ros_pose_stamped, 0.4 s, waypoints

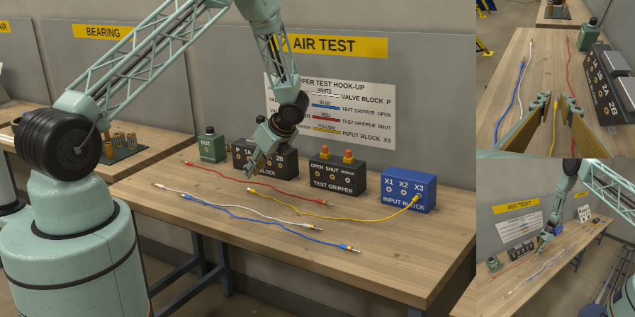R 825 131 94, 5 62 -79, 99 -14 -4, 25. Base. Camera -595 -1039 909, 70 60 -38, 62 -78 -10
pose: {position: {x: 0.8248, y: 0.1311, z: 0.0936}, orientation: {x: -0.718, y: -0.615, z: -0.234, w: 0.229}}
gripper: {position: 0.0247}
base: {forward: 0.0000, left: 0.0000, turn_left: 0.000}

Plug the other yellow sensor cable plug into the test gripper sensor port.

pose: {position: {x: 0.8284, y: 0.1327, z: 0.0306}, orientation: {x: -0.725, y: -0.609, z: -0.246, w: 0.208}}
base: {forward: 0.0000, left: 0.0001, turn_left: 0.000}
